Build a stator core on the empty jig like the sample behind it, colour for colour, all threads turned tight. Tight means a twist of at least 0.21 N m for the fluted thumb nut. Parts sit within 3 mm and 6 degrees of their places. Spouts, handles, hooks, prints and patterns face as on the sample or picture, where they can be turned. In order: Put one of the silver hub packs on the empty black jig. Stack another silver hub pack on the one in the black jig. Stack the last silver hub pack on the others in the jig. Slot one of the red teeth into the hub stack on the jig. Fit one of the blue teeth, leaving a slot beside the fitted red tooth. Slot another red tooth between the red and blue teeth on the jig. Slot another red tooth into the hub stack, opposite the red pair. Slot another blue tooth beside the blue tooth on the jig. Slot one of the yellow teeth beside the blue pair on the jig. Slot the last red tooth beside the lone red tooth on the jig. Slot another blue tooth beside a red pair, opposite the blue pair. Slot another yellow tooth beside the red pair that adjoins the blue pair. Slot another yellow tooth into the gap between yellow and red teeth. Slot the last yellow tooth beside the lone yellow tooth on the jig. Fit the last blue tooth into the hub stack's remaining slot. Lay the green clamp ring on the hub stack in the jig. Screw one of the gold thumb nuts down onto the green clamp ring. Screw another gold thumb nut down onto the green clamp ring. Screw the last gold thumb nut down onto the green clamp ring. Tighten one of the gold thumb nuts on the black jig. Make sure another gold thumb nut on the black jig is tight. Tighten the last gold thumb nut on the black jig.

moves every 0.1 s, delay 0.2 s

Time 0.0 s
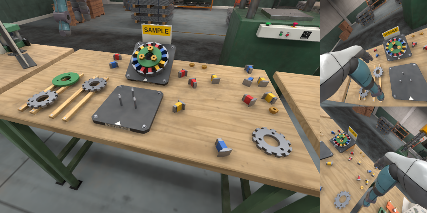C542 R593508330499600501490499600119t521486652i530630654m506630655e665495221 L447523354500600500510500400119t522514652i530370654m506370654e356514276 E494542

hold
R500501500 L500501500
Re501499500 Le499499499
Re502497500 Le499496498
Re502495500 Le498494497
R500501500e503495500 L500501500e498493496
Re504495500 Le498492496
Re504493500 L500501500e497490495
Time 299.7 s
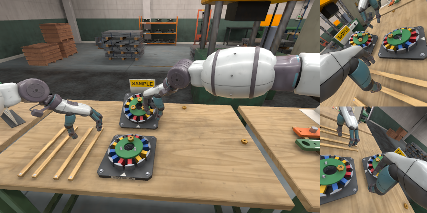C532 R494598393496600502429495570021t522529653i523587655m509554593e608526311 L417613377500600500418500442076t521488654i534392655m509392654e339538269 E504532

R538502549501527500500e491496504 Lt500492500i500511500m500511500
R537512547501526499500e488501506 Lt500492500i500511500m500511500
R536518547501526499500e483504509 Lt500491500i500507500m500511500
R534523546501525499500e479510512 Lt500497500i500506500m500505500
R535526545501525499500e476515513 Lt500496500i500504500m500504500e500503500
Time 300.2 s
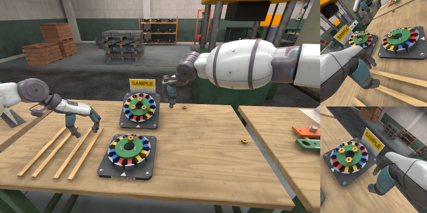C532 R513597418497600503468496595021t522529653i523587655m509554593e605523312 L417612377500600500418500442046t521475654i534409655m509409655e339538269 E504532

R534525545501525499500e472517515 Lt500497499
R535526545501525499500e468519515 Lt501491498i500505499m500505499
R533527542501524499500 Lt500499500i500501500m500501500
R528527537501521498500 Lt500501500m500499500
R518526524501514498500
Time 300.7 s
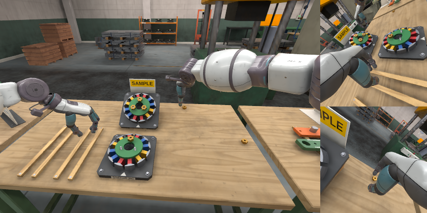C532 R531609441499600503511497599021t522529653i523587655m509554593e592531318 L417612377500600500418500442030t522467653i534417655m509417654e339539268 E504532

R507521511
R502512503
hold
hold
hold
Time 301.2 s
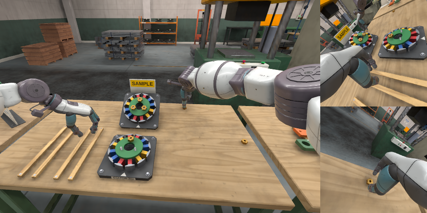C532 R540620451501600504531496595021t522529653i523587655m509554593e582541323 L417613377500600500418500442031t522468653i534417655m509416654e339539268 E504532

hold
hold
hold
R499504499500499500500
R498508499500497500500
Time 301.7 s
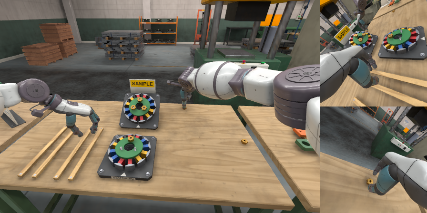C532 R540620452501600504531496595021t522529653i523587655m509554593e582541323 L417613377500600500418500442031t522468653i534417655m509416654e339539269 E504532

R499514500500497501500
R500515501500498501500e500505499
R500511500e499503500
hold
hold
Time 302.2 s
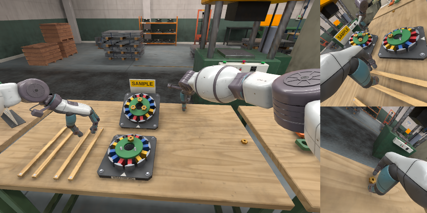C532 R539625451500600504528496596021t522529653i523587655m509554593e582543323 L417613377500600500418500442031t522468653i534417655m509416654e339539268 E504532

hold
Rt500501500i500499500
Rt500505500i500496500
hold
Rt500504500i500496500
Rt500504500i501496500
Ri501496500
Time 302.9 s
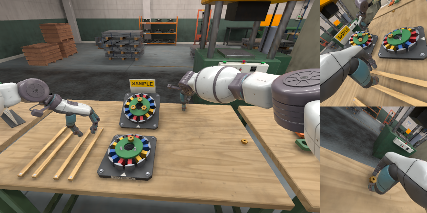C532 R539625451500600504528496596015t522533653i523584655m509554593e582543323 L417613377500600500418500442031t522468653i534417655m509416654e339539269 E504532

Rt500503500i501496500
Rt500504500i500496500
Rt500506499i500494499
Rt502520494i503481494m500500497
Rt503532488i505469487m500499496
